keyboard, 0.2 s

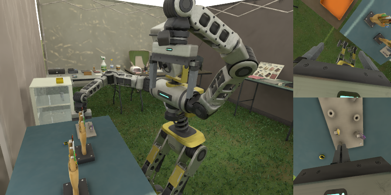R -364 561 943, 0 100 0, 90 0 44, 3. L 73 134 468, 0 100 0, -78 0 63, 110. Base. Camera 612, 2 33 94, 100 -5 0

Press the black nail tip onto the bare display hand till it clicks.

R> x3
